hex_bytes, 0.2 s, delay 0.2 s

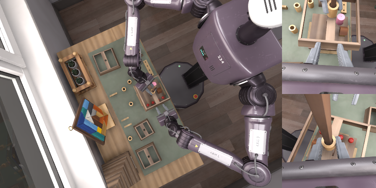R 72 1006 136, 53 71 -47, -66 0 -75, 28. L 122 996 29, -29 74 60, 90 0 44, 36. Base. Camera 1191, 0 99 12, 100 0 0

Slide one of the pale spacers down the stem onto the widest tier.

7F97FB80A800800800A28800800800800800800AB9800800800
